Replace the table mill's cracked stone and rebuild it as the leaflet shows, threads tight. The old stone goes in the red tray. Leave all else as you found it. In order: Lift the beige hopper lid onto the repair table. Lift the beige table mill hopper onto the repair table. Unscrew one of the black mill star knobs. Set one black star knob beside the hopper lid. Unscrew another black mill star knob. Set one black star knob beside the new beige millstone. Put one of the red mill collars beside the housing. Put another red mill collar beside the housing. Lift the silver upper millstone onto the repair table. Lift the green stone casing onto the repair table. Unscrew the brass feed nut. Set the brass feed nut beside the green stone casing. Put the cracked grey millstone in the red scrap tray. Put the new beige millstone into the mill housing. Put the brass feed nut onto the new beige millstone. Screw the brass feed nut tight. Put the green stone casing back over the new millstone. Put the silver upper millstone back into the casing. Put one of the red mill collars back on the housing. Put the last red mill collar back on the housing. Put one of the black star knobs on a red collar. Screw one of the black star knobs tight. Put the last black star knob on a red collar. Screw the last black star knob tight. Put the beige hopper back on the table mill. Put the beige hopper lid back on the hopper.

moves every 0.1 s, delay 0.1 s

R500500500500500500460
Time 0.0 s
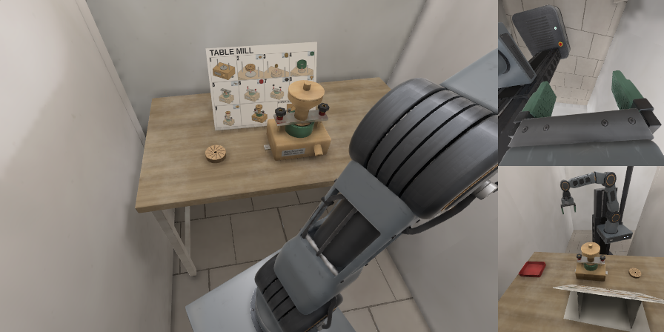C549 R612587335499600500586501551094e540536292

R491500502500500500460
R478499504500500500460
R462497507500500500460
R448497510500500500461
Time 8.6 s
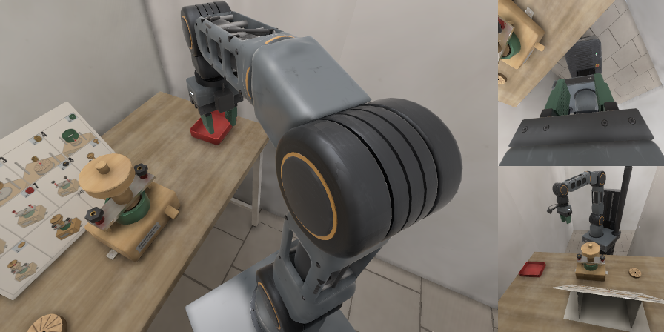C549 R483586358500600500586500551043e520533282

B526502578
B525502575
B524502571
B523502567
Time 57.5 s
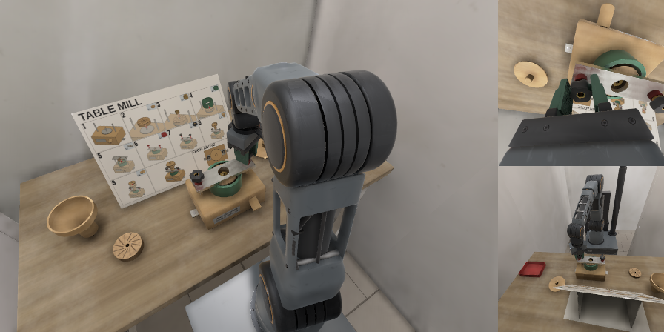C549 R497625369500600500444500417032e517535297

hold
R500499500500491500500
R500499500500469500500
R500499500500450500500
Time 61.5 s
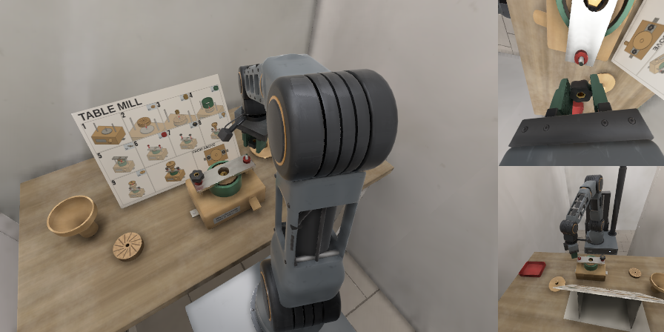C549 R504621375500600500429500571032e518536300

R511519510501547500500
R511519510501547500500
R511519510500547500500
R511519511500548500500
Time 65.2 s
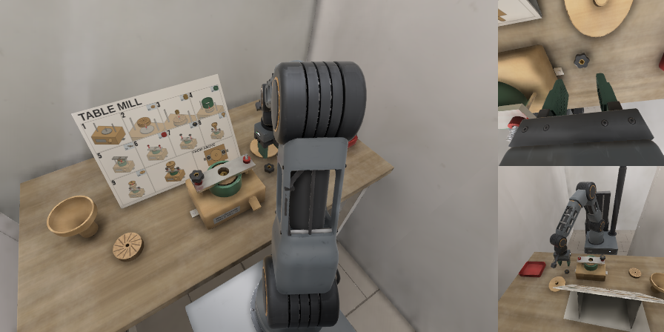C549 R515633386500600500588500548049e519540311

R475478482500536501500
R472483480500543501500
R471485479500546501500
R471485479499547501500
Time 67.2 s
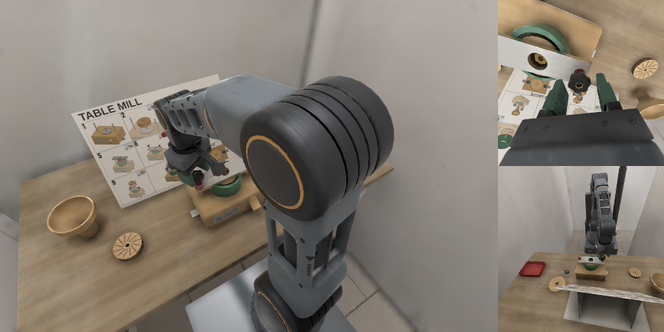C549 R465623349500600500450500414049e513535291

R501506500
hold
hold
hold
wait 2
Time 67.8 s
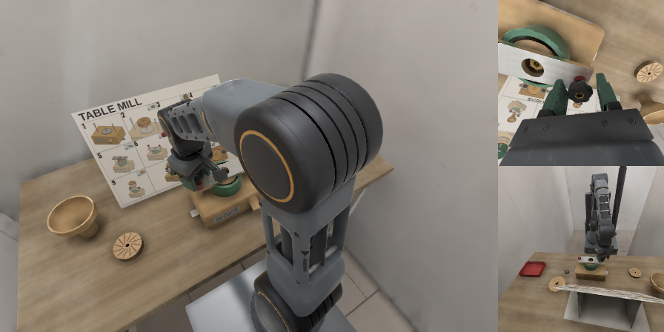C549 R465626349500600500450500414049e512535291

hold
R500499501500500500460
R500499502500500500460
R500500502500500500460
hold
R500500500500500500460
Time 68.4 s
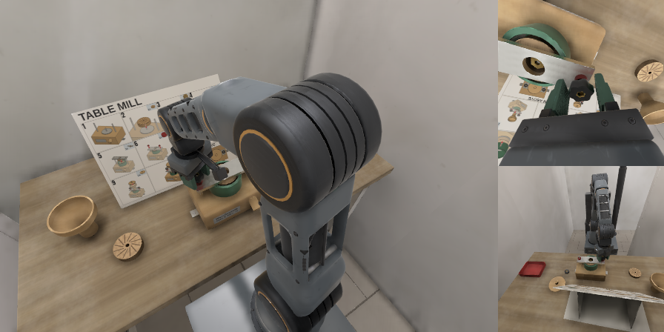C549 R465626350500600500450500414035e512535292

R500500499500500500465
hold
hold
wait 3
R500500500500476500500
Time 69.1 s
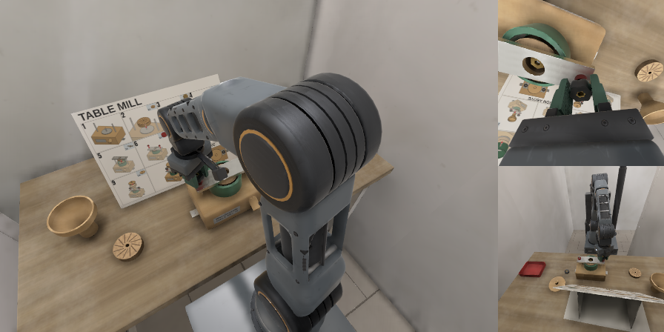C549 R465626349500600500450500413032e512535292

R500500500500452500500
R501500500500444500500
R501500500500444499500
R501500501500444499500
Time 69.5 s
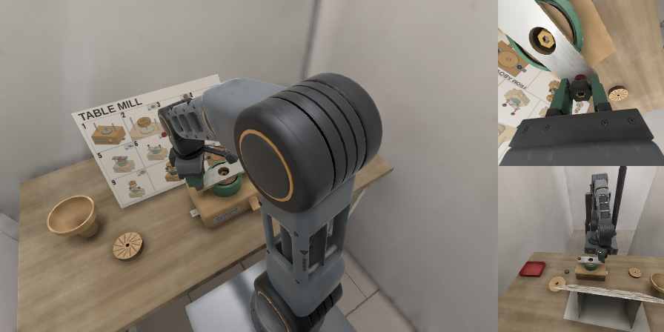C549 R465626349499600500525500403032e512535292

R501500501500444499500
R501500501500443499500
R500500502501443499500
R500500502501443499500
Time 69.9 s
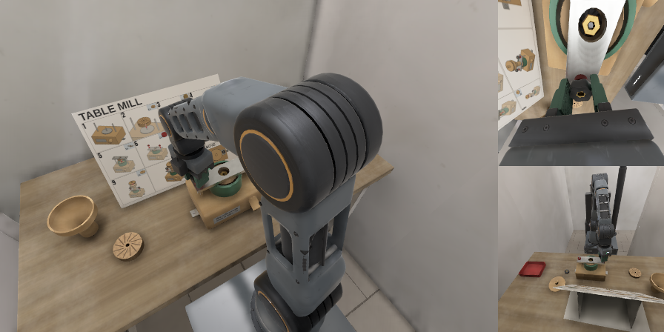C549 R465626349499600499590500456032e512535292

R500500502501444499500
R500500502501444499500
R499500502501443500500
R499500502501443500500
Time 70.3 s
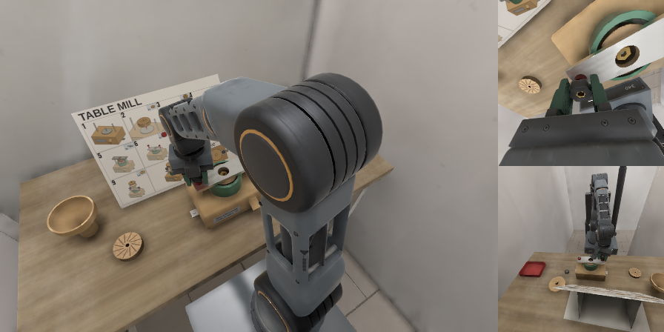C549 R466625349500600499587501549032e512535292

R499500502501443500500
R498500502501444500500
R498500502501444500500
R498500502501443500500
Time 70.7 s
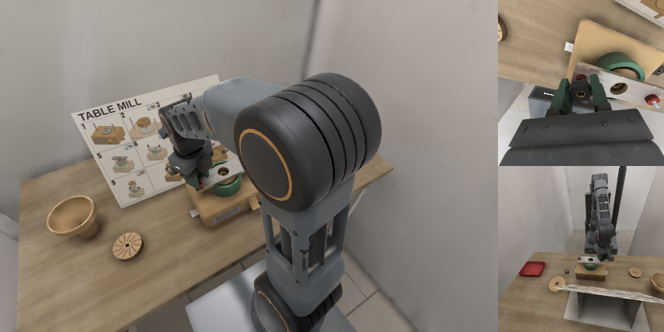C549 R466625349500600499531501595032e512535292

R498500501501443500500
R497500501501444501500
R497500501501443501500
R497500500501443501500
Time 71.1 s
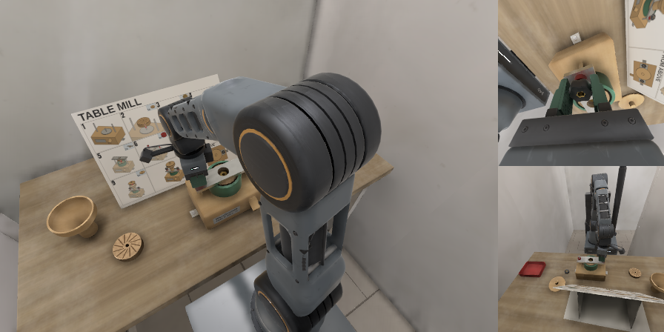C549 R466625349501600499448501585032e512535292

R498500500501443501500
R498500500501443501500
R498500499500444501500
R498500499500444501500
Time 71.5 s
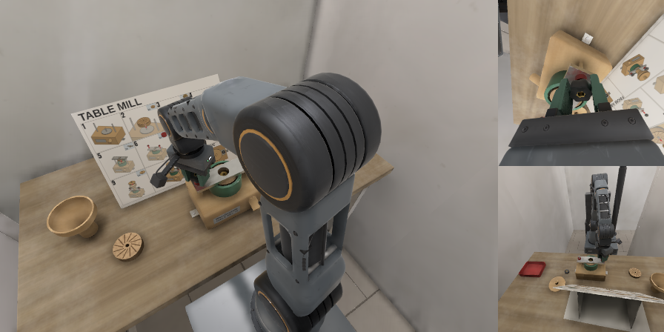C549 R466625350501600500400501506032e512535292

R499500499500447500500
R499500499500467500500
R499500499500489501500
hold
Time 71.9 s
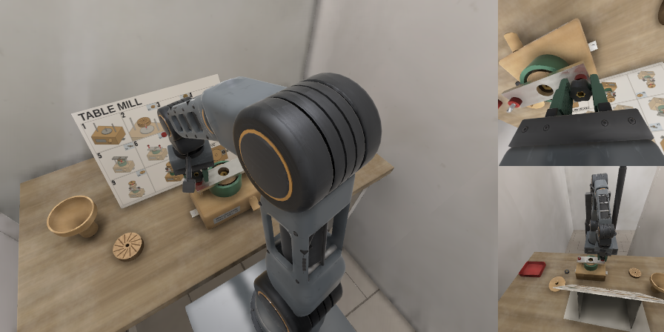C549 R466625350500600500406500466032e512535292

R499500499500500500500
hold
hold
R500500500500500500500
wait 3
R500500500500500500514
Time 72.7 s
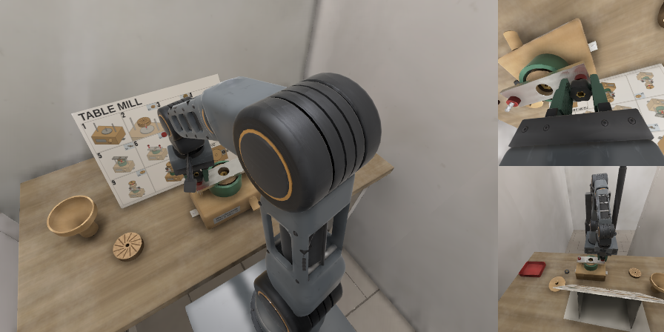C549 R466625350500600500406500465032e512535292

hold
hold
hold
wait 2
R500500500500502500500
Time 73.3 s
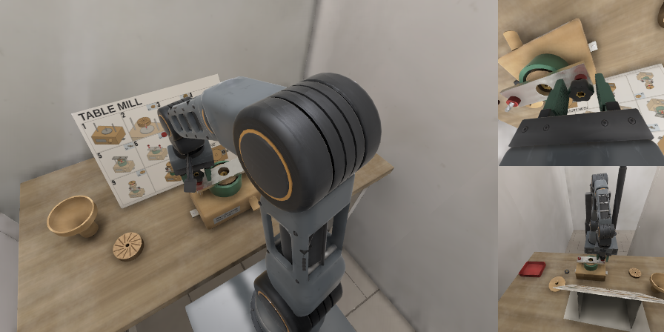C549 R466625350500600500406500465046e512535292

R500500499500520500500
R500500499500543501500
R500500500500555501500
R500500500500557500500
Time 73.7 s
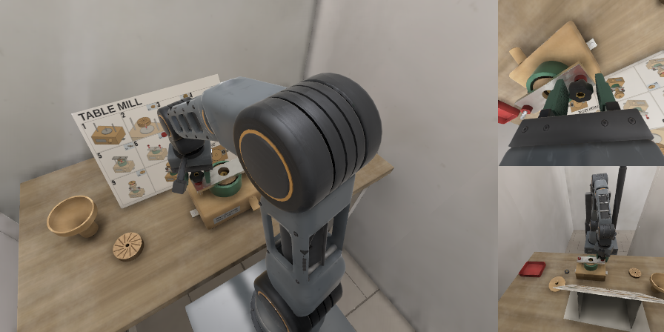C549 R466625349500600500400500508046e512535292

R499500500500557500500
R500499500500557500500
R500499500500558500500
R500500500500558501500
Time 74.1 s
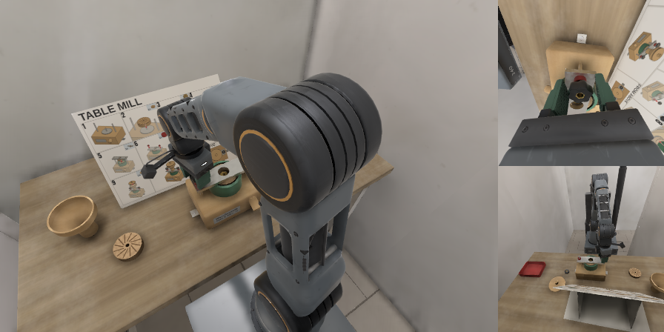C549 R465625349500600500451500587046e512535292

R500501500500557501500
R500500500500557500500
R500500500500557500500
R500500500500558500500
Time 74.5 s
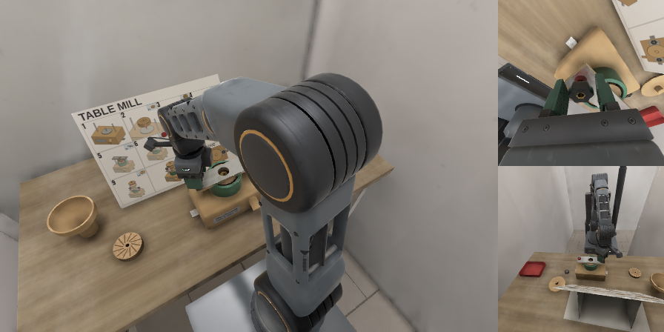C549 R465625349500600500535500594046e512535292

R500500500500557501500
R500500500500557501500
R500500500499557501500
R500500500499557500500
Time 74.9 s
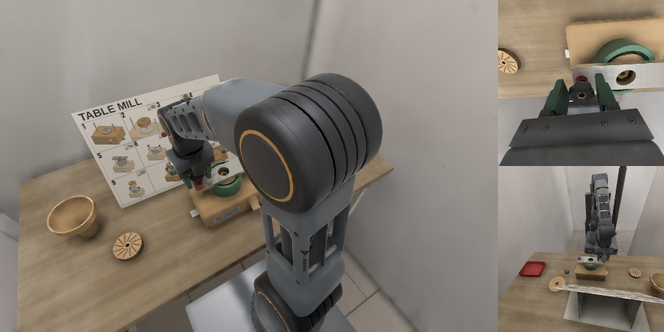C549 R465625349500600500590500543046e512535292

R500500500500558500500
R500500500500557500500
R500500500500557500500
R500500500500557500500
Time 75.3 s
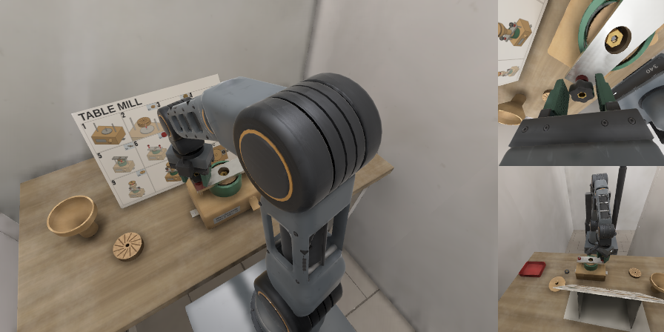C549 R465625349500600500591500459046e512535292

R500500500500557501500
R500500500500557501500
R500500500500557500500
R500500500500556500500
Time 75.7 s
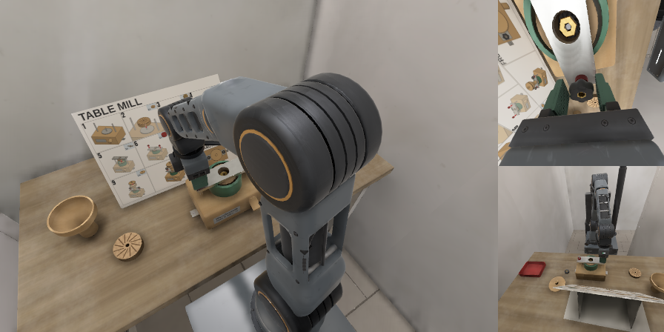C549 R465625349500600500527500404046e512535292

R500499500500538500500
R501499500500515500500
R500500500
hold
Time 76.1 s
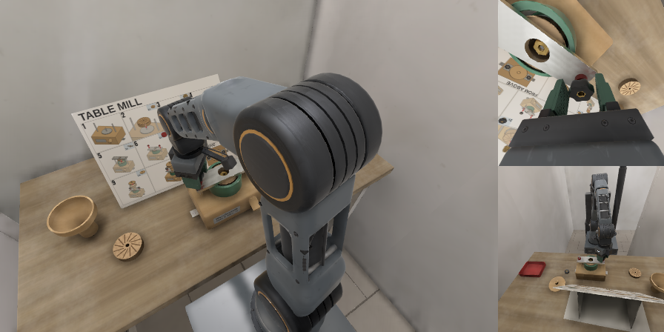C549 R466625349500600500482500402046e512535292

R500500500500499500460
R500500500500500500460
R500500500500500500460
R500500500500500500460
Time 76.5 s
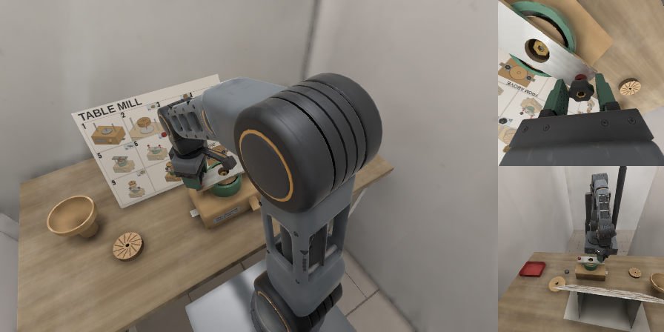C549 R465625349500600500482500402034e512535292

R500500500500500500466
hold
R500500500500498500500
R500500500500480500500
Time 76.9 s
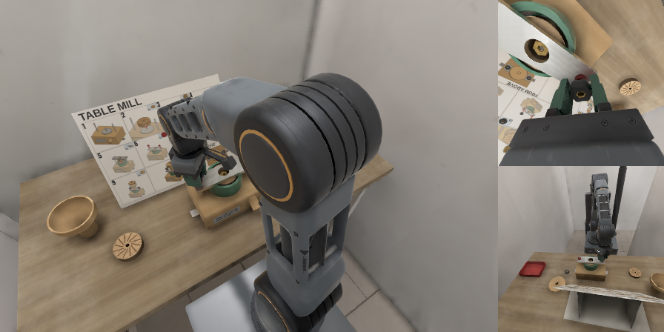C549 R465625349500600500483500401032e512535292

R500500500500457500500
R500500501500446500500
R500500501500444500500
R500500501500442500500
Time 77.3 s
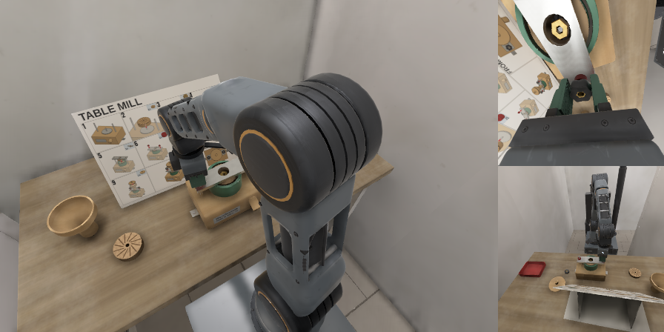C549 R465625349500600500554500416032e512535292

R500500501500442500500
R500500501501443500500
R500500502501443500500
R499500502501443500500
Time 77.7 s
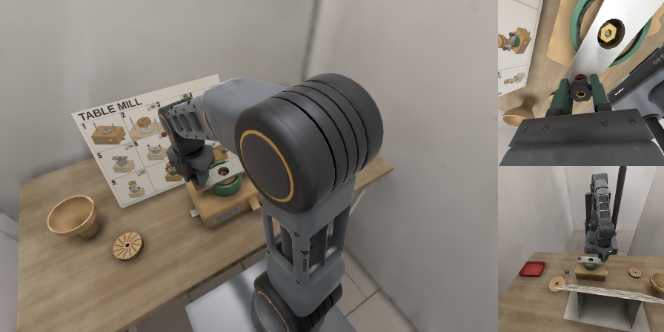C549 R466625349500600499599500487032e512535292

R499500502501442500500
R499500502501442500500
R499500502501443500500
R498500502501443500500
